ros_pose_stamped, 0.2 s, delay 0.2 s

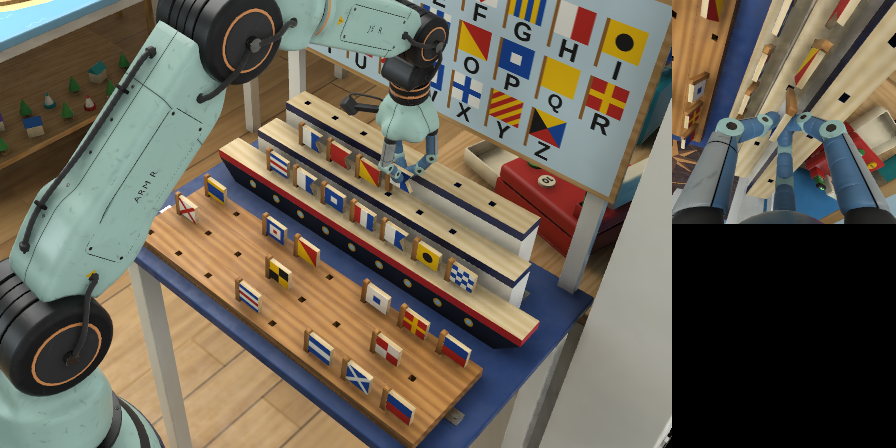R 570 -38 928, 5 0 -100, 100 -1 5, 3, tips 0 -13 146, 7 5 143, -6 5 143. Base. Camera -236 -592 1733, 55 47 -69, 67 -74 2
pose: {position: {x: 0.5697, y: -0.0385, z: 0.9279}, orientation: {x: 0.711, y: 0.703, z: 0.016, w: 0.016}}
gripper: {position: 0.0032}
thumb: {thumb_x: 0.0000, thumb_y: -0.0135, thumb_z: 0.1459}
index: {index_x: 0.0065, index_y: 0.0045, index_z: 0.1432}
middle: {middle_x: -0.0058, middle_y: 0.0047, middle_z: 0.1434}
base: {forward: 0.0000, left: 0.0000, turn_left: 0.000}

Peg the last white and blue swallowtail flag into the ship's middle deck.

pose: {position: {x: 0.5696, y: -0.0382, z: 0.9180}, orientation: {x: 0.714, y: 0.700, z: 0.015, w: 0.017}}
gripper: {position: 0.0034}
thumb: {thumb_x: 0.0000, thumb_y: 0.0085, thumb_z: 0.1319}
index: {index_x: 0.0004, index_y: -0.0094, index_z: 0.1361}
middle: {middle_x: -0.0008, middle_y: -0.0113, middle_z: 0.1364}
base: {forward: -0.0001, left: 0.0000, turn_left: 0.000}
